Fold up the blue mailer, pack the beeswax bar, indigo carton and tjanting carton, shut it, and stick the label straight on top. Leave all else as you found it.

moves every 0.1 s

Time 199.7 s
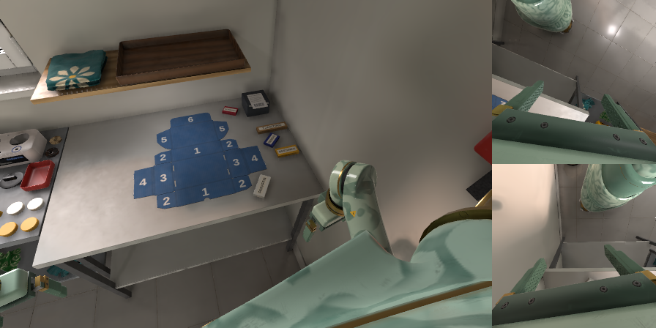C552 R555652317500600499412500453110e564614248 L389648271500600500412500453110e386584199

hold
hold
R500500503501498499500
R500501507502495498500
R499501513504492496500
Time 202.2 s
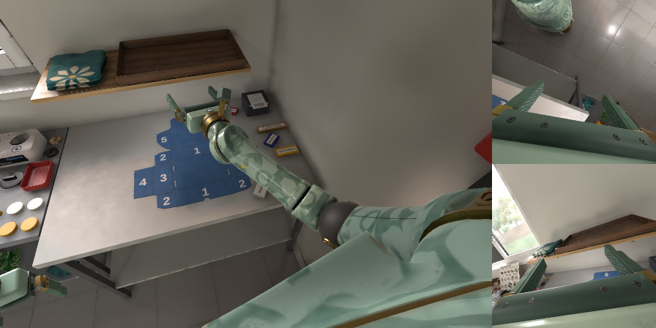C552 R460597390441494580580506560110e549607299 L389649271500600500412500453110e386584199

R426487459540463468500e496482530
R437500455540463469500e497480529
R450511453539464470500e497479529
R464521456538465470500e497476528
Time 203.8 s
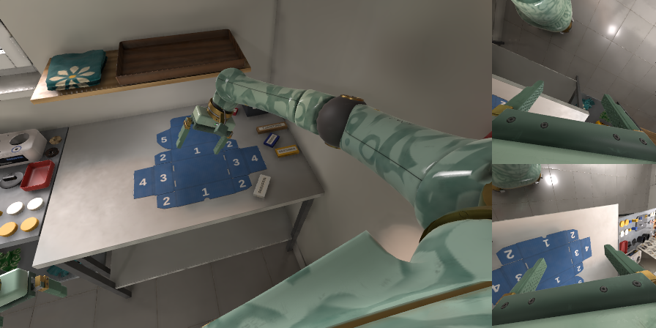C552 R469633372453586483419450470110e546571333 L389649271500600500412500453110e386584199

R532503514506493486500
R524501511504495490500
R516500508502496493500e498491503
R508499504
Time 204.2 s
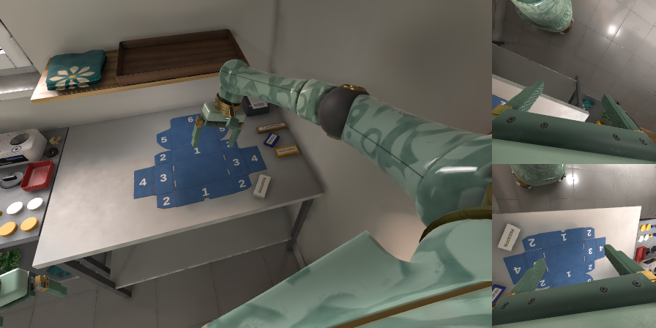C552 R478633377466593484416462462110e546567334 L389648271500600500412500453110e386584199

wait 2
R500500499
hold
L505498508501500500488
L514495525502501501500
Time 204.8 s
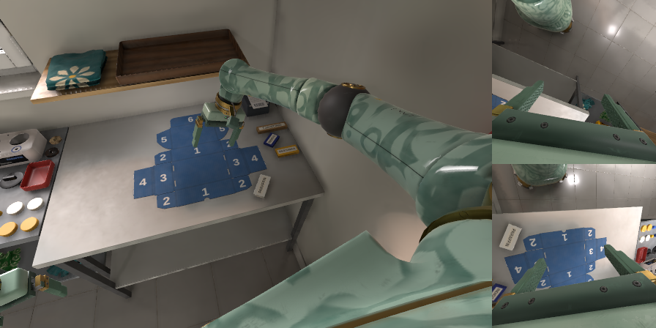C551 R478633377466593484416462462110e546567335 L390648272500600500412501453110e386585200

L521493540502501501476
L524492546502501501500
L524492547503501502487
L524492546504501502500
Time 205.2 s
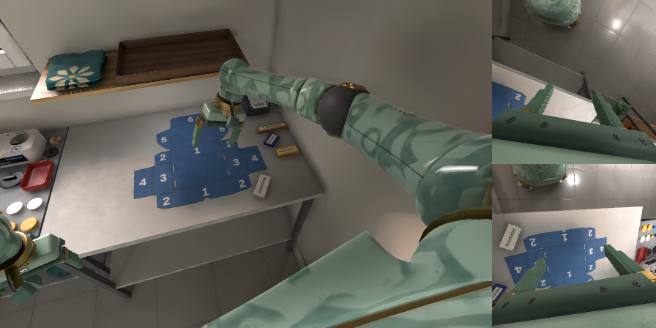C552 R478633377466593484416462462110e546567334 L399645290499600504411500454073e391589216

R500499499501500500500 L524492545503501502488
L524491545503501501500
L524491545503501501488
L524492545504501501500
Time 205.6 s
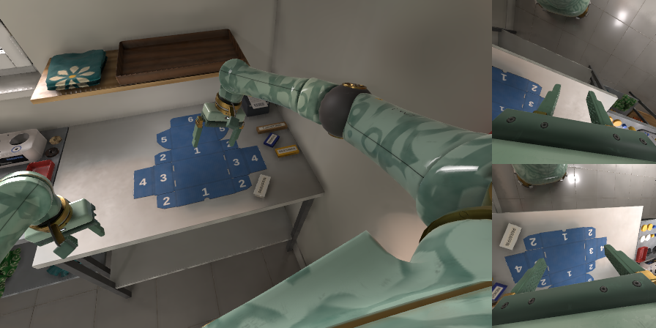C552 R478633377466593485416463461110e546567334 L408642309497600507410500456049e398590233

L524492545504501502488
L524492545504501502500
L524491546503501502487
L523491546503501501500
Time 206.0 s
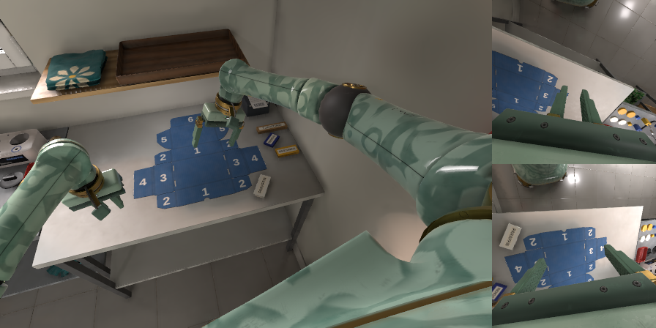C552 R478633377466593485416463461110e546567335 L418639328494599512410500457024e409587251

L523492545504501501488
L523492545504501502500
L523492544504501502488
L523492544504501501500
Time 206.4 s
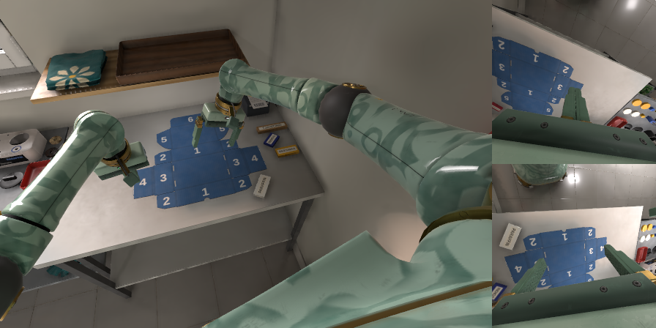C552 R478633377466593485416463461110e546567335 L428635347492598516409500458000e422578267

L520493537503501501500
L511495521
hold
hold
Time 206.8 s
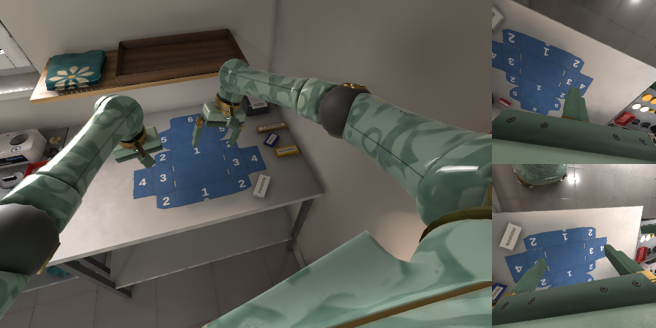C552 R478633377466593485416463461110e546567334 L433634357492598518409500459000e434568276

hold
hold
hold
L501500500
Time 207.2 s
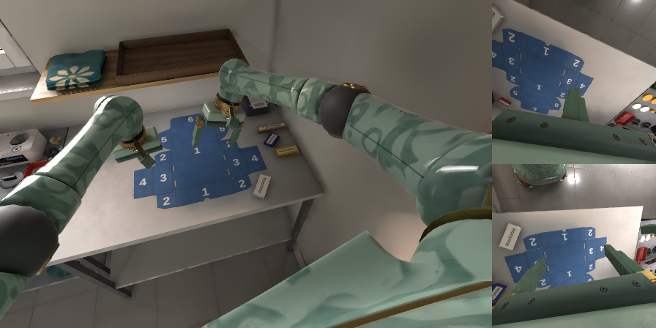C552 R478633377466593485416463461110e546567334 L433634357492598519409500459000e434569275

L501500499
L501499499
hold
hold
hold
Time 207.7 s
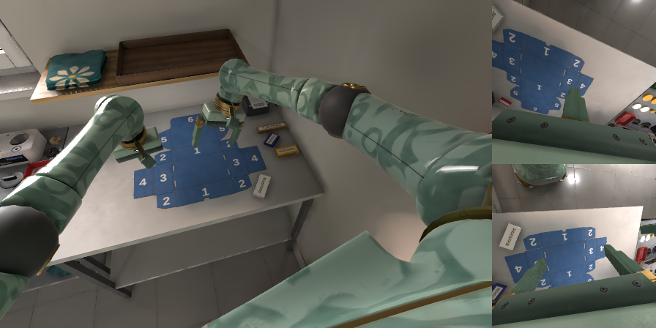C552 R478633377466593485416463461110e546567334 L433634357492598519409500459000e434569275

B501500500
B503501499
B506502497
B509504496
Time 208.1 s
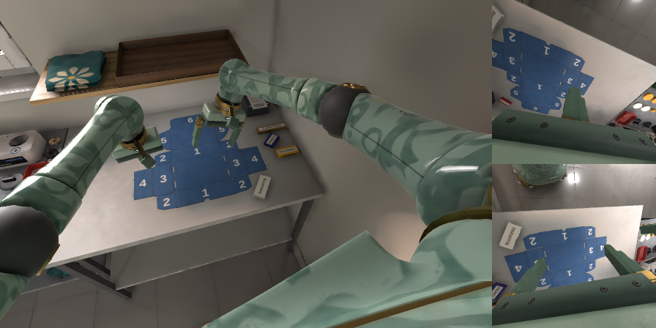C551 R478633377466593485416463461110e546567334 L433634357492598519409500459000e434569275

B511505495
B514506494
B516506493
B518507492
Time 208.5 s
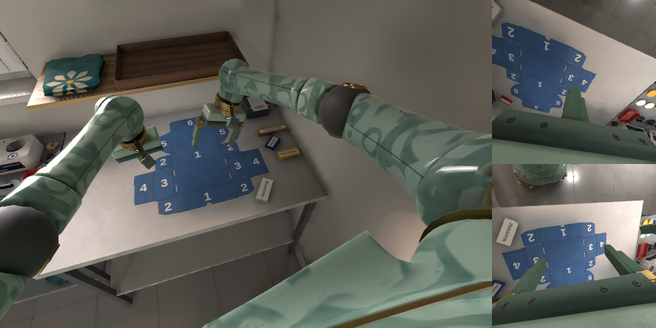C551 R478633377466593485416463461110e547567334 L433634357492598519409500459000e434569275

B520508491
B523509491
B524509490
B525509489
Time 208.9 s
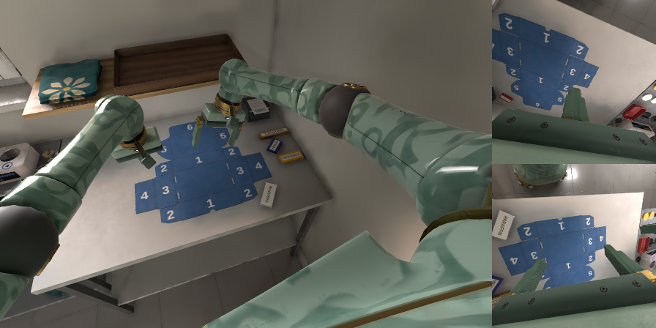C552 R478633377466593485416463461110e546567335 L433634357492598519409500459000e434569276

B525509489
B526510489
B526510489
B526510489
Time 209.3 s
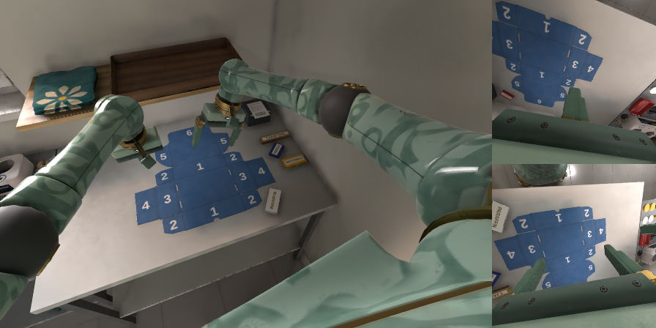C552 R478633377466593485416463461110e547567334 L433634357492598519409500459000e435569274

B526510489
B525510489
B524509490
B523509490
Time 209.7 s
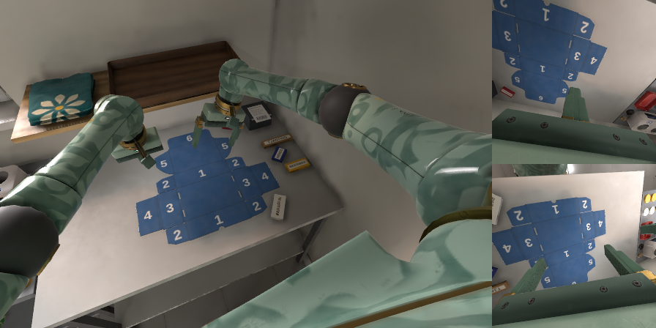C552 R478633377466593485416463461110e547567334 L433634357492598519409500459000e435569274

B521508491
B519507492
B517507493
B515506494
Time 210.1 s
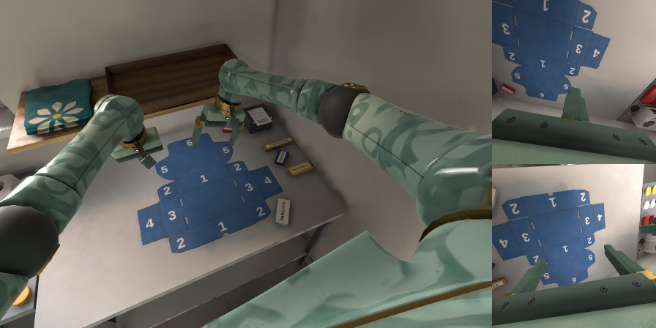C552 R478633376466593485416463461110e547567334 L433634357492598519409500459000e434569275

B512505495
B509503496
B507503497
B504502498
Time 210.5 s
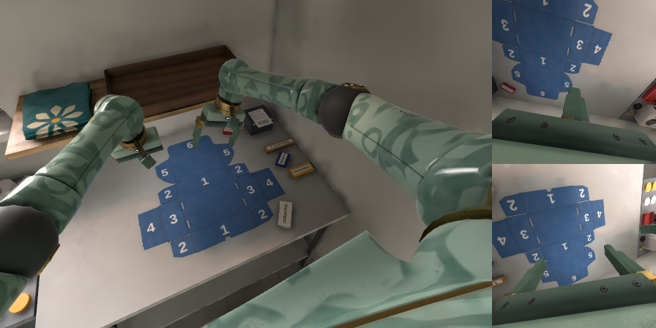C552 R478633377466593485416463461110e546567334 L433634357492598519409500459000e434569275

hold
hold
hold
hold
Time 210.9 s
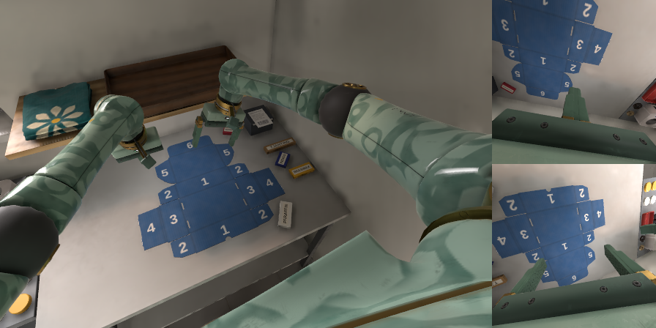C552 R478633377466593485416463461110e546567335 L433634357492598519409500459000e434569276

hold
hold
hold
hold
R500500499 L500500499
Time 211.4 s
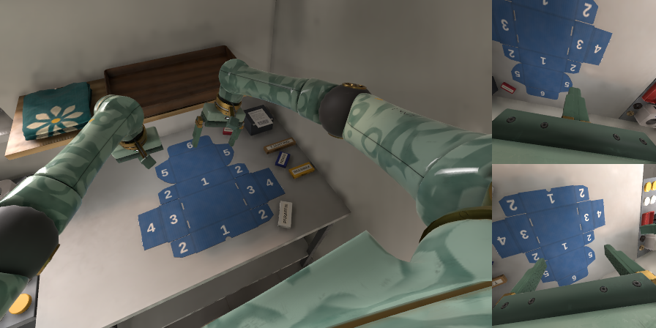C552 R478633377466593485416463461110e546567335 L433634357492598519409500459000e434569276

R500504500e500507499 L500504500e501506500
R500510500e500516499 L500510500e502514500
R500516499e501524499 L501517499e502523499
R500521500e500527499 L500521500e502526499
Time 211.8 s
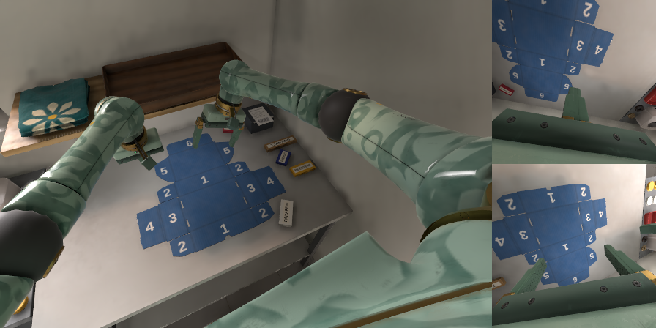C552 R478634376466593485416463461110e547568333 L434634357492598518409500459000e435569275

R500526500e499529499 L500526500e503527500
R500526500e500528500 L500526500e501527500
R500524499e501527500 L500524499e500528500
R500520500e502524501 L500520500500500500500e499527500
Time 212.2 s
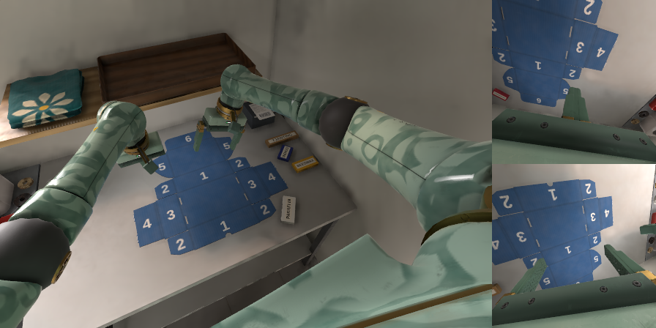C552 R479636374466593484416463461110e547571332 L434636355492598518409500459000e436572273

R501519500e502524502 L500520499e499527500
R500519499e503524502 L500519499e499527500
R500519499e503523502 L500519499e498527500
R500520499e502523502 L500520500e499526500
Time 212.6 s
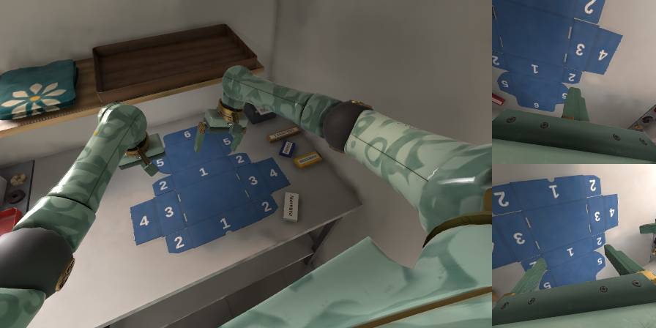C552 R480636373466593485416463461110e549572331 L435636354492598518409500459000e436575271

R501520500e502523502 L500520500e500526500
R500519500e502523502 L500519500e500527500
R500519499e503523503 L500519500e499528500
R500520499e503524503 L500520499e500528500
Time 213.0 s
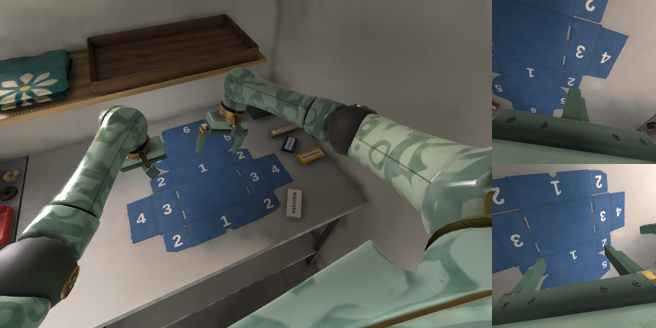C552 R481636371466593484416463461110e551574330 L436636352492598518409500459000e437577269

R500519500e503524503 L500519499e500528500
R500519500e502524503 L501519499e501528500
R500519499e503524503 L501520500e501528500
R500519499e504523504 L500519500e502528501
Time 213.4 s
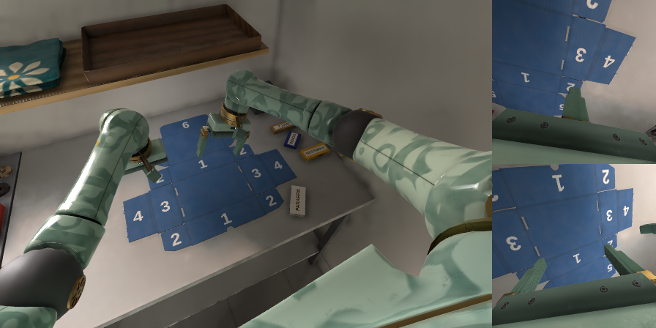C552 R482636369466593485416463461110e554575329 L438636349492598518409500459000e438581267

R500518500e504523504 L500518500e503529500
R500515500e505523504 L500515499e505530500
R501510500e505519504 L501510499e506525500
Re503510503 Le506514501
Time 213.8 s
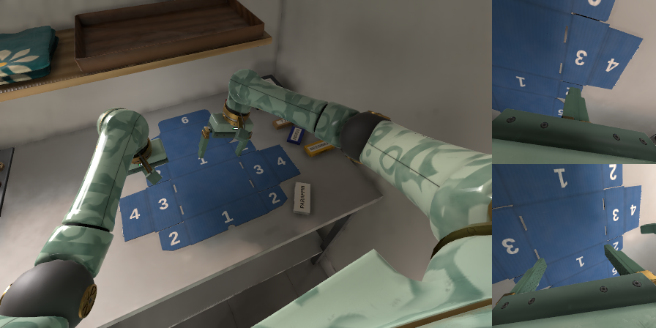C552 R484633366466593485416463461110e557576328 L439633347492598519409501459000e442585264

R500499499 L500499500
hold
R500500499
hold
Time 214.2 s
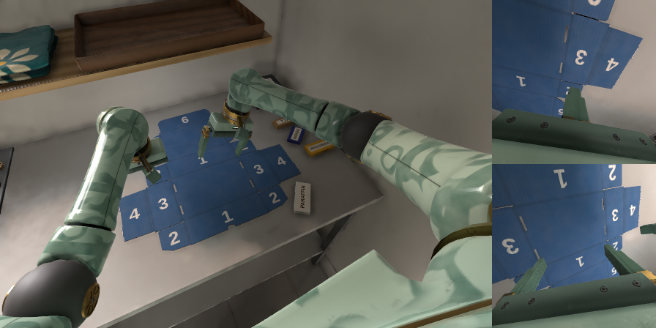C552 R483633366466593485416463461110e557576328 L439633347492598519409500459000e442585265

hold
hold
Le490498500
Le484496500
hold
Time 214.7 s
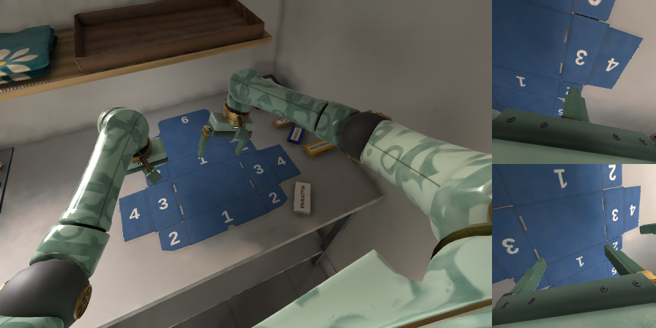C552 R483633366466593485416463461110e557576328 L439633347492598519409500459000e439585265

Le493498500
hold
hold
R500512501500500500460 L499511500
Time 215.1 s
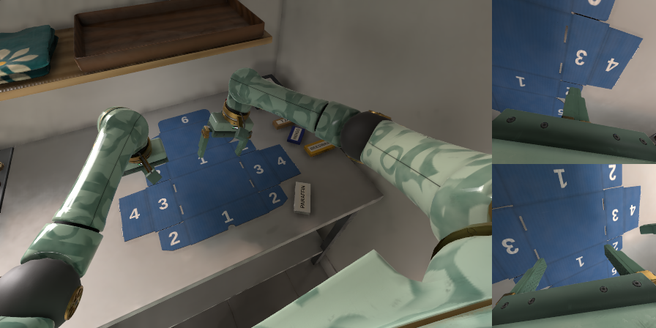C552 R483633366466593484416463461110e557576328 L439633347492598518409500459000e437584265

R500524501500500500460 L498523500
R499530501500500500460 L497529500
R500529502500500500460 L498528501501500501500
R500529501500500500460 L498528501
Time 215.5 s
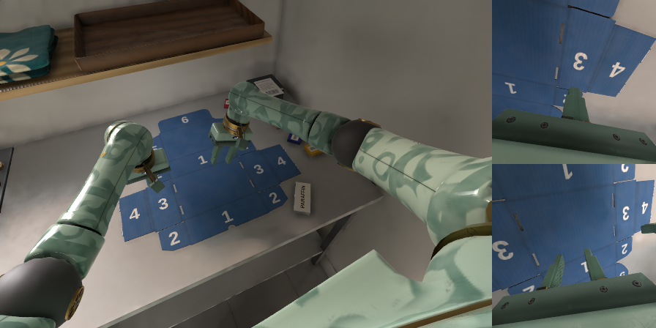C552 R483644367466593484416462461030e553580326 L438644347491598518409500459000e438584265

R500528501501501500470 L498527501
R500523501 L499522500
R500516500 L500516499
R500511500 L500510499
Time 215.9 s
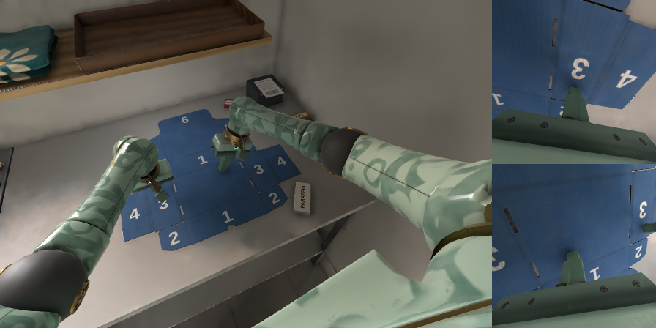C552 R483654367466593485416463462000e548583324 L437654347491598519409500459000e440582267

R500508500 L500508500
R500507500
hold
R500506500
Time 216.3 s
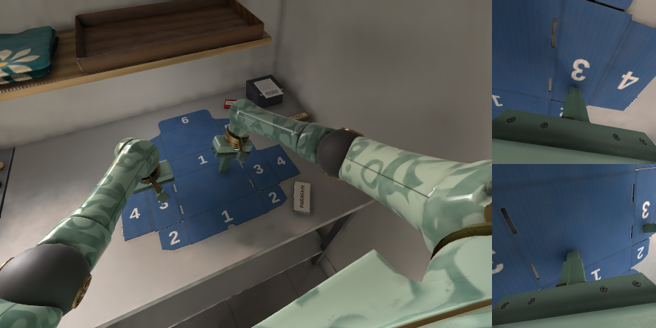C551 R483655368465593485416462462000e547583324 L437654348491598519409499459000e441580269

hold
hold
L500506499
R499506500 L499505499
R495506497 L495505497
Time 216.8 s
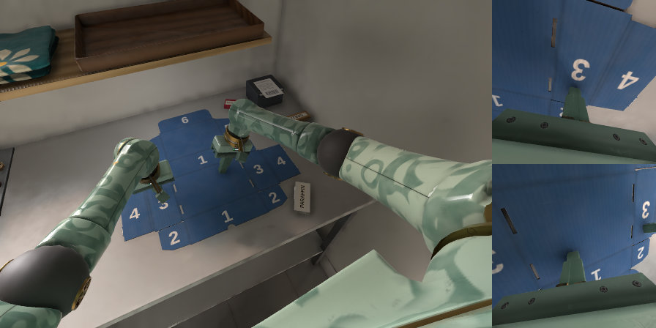C551 R483655368466593485416463462000e547583324 L437654348491598519409500459000e440581268

R490505493 L490505493
R481505486 L481505486
R475506480 L475505480
R473506475 L473505477
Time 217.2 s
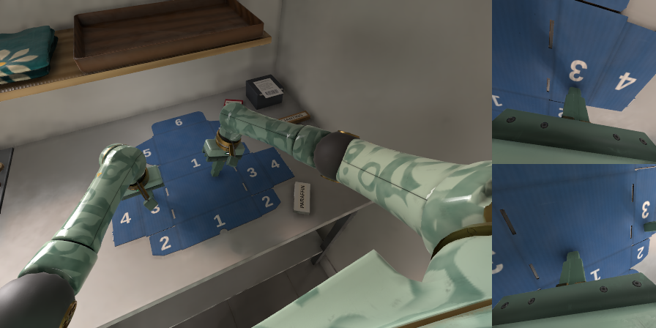C551 R477654364466593486415463462000e545584323 L431654344491598520409500459000e434588262

R474507473 L475505476
R477507471 L477505474e480519473
R479507469 L479505472e481517472
R482507467498499500500 L482505470
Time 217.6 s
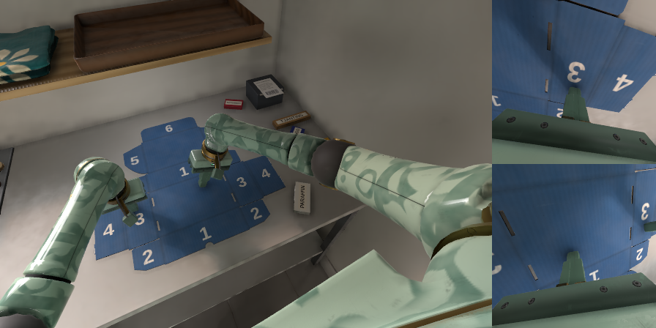C551 R468654353466593486415463462000e544586321 L422654332491598520409501459000e427596250

R484507466 L485505469
R488507464 L488505467
R492507463 L491505466
R496507463 L495505465
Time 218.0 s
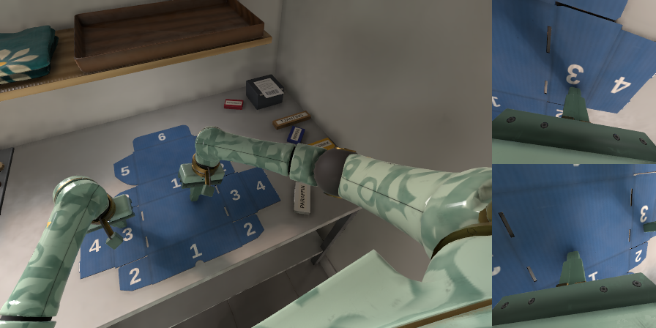C551 R464654340466593486415463461000e546589318 L418654320491598520409500459000e422602238

R499507462 L498505465
R503507462 L502505465
R505507465 L504505468
R504507477 L503505479
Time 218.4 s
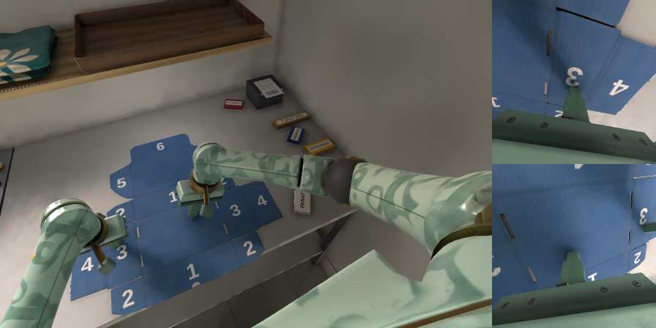C551 R464655328465593486416463461000e551593316 L419654308491597521409500459000e421607225

R502507490 L501505492
hold
R500506497
hold
hold
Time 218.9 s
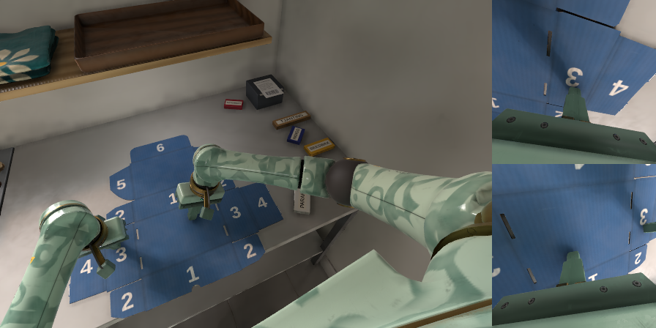C551 R464655327465593485416463461000e552593315 L419654307491598520409500459000e421607224

R503506492 L502505494
R505506487 L504505489
R506506485 L505505487
R505506488 L505505489
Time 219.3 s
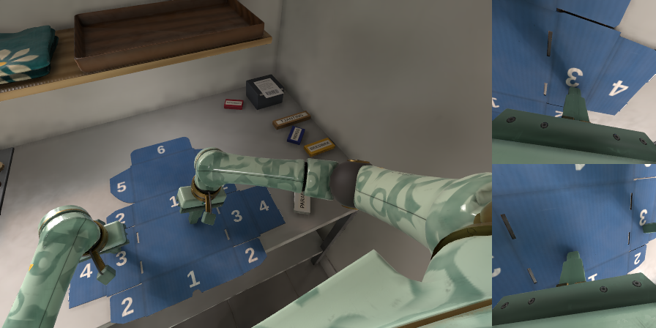C551 R466655324465593486416462461000e554594315 L420654304491598520409500459000e421608222

L503505494
R501507497 L499504500
R501508498 L492495510500501500500
R501510498 L484487521502501500500
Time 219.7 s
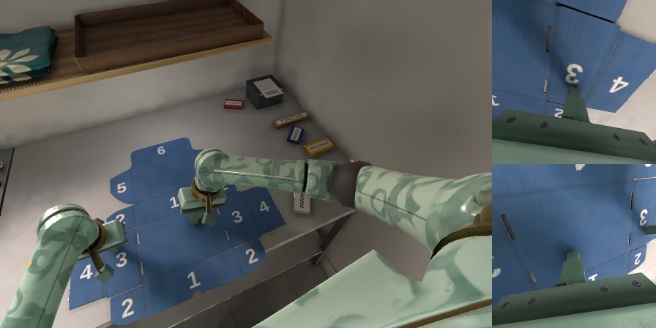C551 R466655324465593485416462461000e554594315 L418653306491597520409500459000e421608222

L475486527502502500500
L470491526502502500500
L468500524503502500500
L470508520503501500500
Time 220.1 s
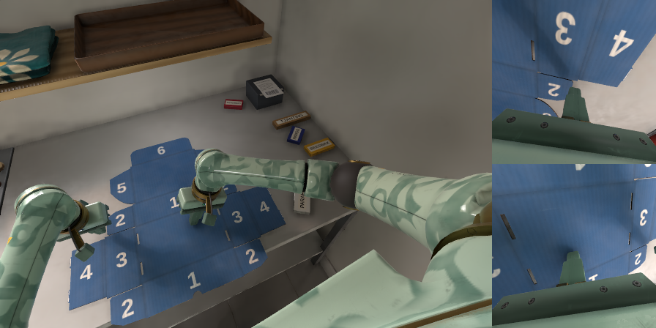C551 R466655324465593485416462462000e554594315 L408650316492597523408501462000e416603231

L480511512502501500500
L492512504
L499511500
L501509500
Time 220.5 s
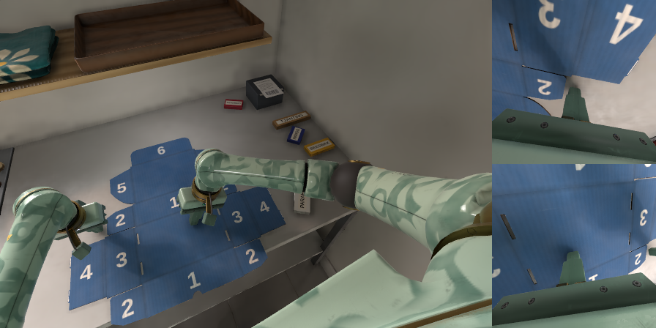C551 R466655324465593485416462462000e554594315 L403655319492596525407502462000e415601233

L504504502
L507503503
L510503505
L511503505
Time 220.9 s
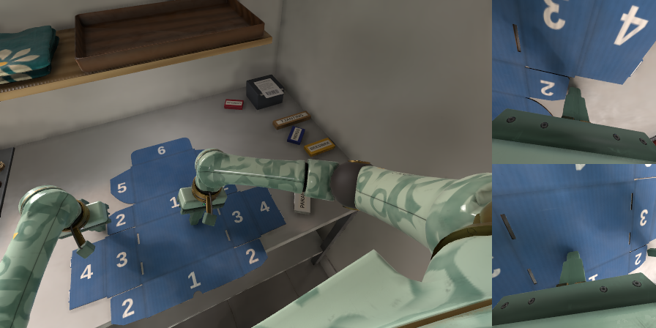C551 R466655324465593485416462461000e554594315 L404655319491596525407501462000e416601234

L509502504
L506501502
L506498502
L507493503
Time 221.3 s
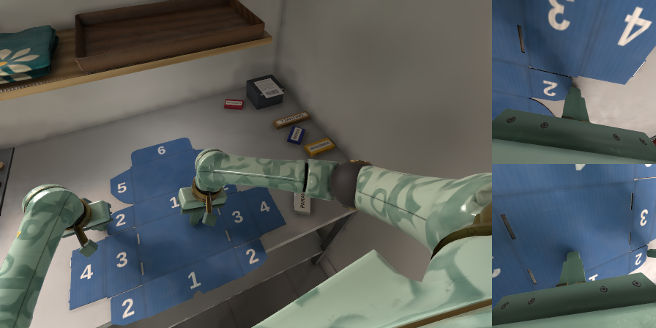C551 R466655324466593485416462462000e555594315 L405654320490596524407500462000e417601234

L507489503
L508486503
L510484504
L512481505e500498504
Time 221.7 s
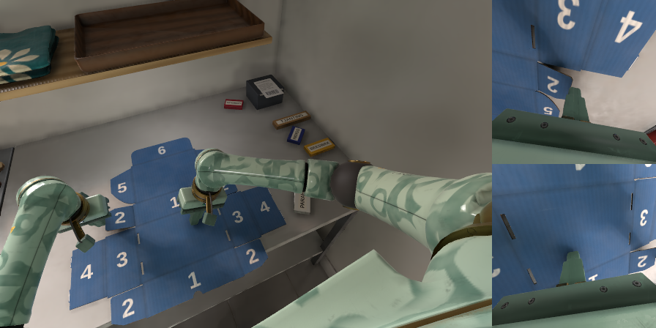C551 R466655324466593485416462461000e554594315 L407648321490596524407500462000e417601235

L517479506
L521480508
L526483510
L530488512
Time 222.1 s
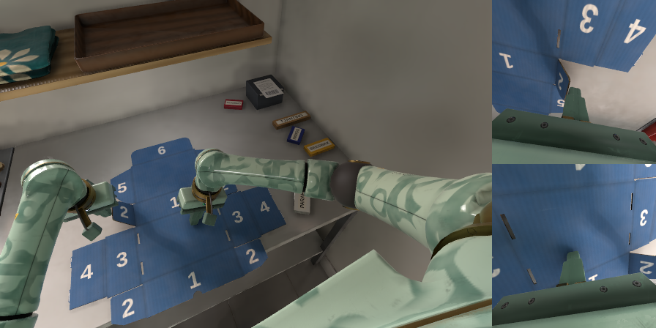C551 R466655324466593485416462461000e554594315 L413640323491596525407501462000e419600239

L532494514
L532499514
L530506513
L527512511
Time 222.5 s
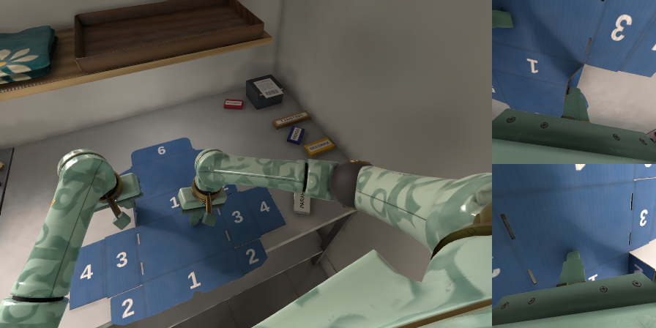C551 R466655324465593485416462461000e554594315 L428640329492596525407502462000e426600244

L522518509
L517522507
L511524505
L507523503
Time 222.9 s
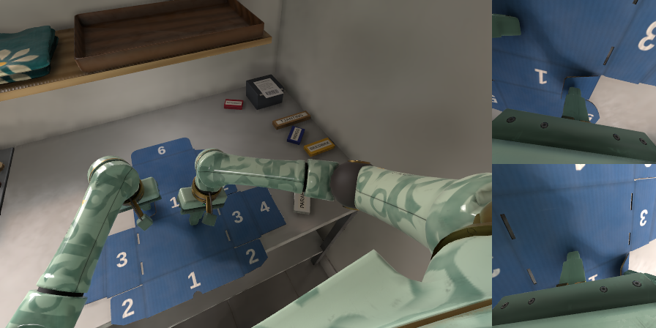C551 R466655324465593485416462461000e554594315 L434648332492596525407502462000e430600246

L503516501
L500505498
L499489484499500499500
L498477468497500499500
